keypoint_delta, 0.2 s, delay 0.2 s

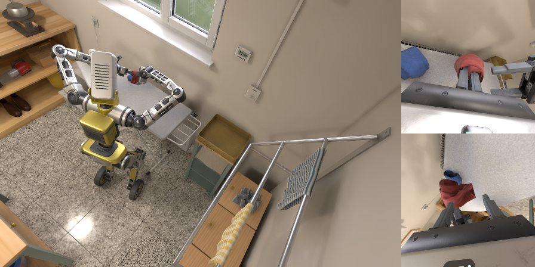R -273 1145 1279, -45 77 45, 4 52 -86, 66. L -313 1163 1348, 86 44 26, 48 -51 -72, 4. Base. Camera 2195, 14 80 58, 98 -18 0

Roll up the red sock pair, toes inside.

R516491546489492505488501478 L500500500498502504502498497
